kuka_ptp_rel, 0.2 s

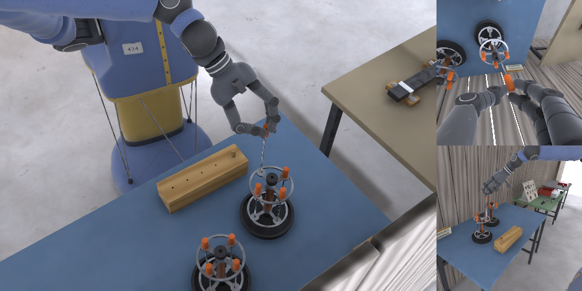R joints 142 20 -112 101 -46 19 85, 792 141 385, 47 42 -77, -27 91 33, 3, tips 0 -14 177, 15 17 179, -15 8 177. Torso joints 496. Base. Camera 1383 -193 1214, -56 20 -80, 36 93 -1

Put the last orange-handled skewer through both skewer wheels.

PTP_REL {A1 -0.34, A2 0.36, A3 0.19, A4 0.59, A5 0.32, A6 -0.77, A7 0.33}
GRIP(0.0)
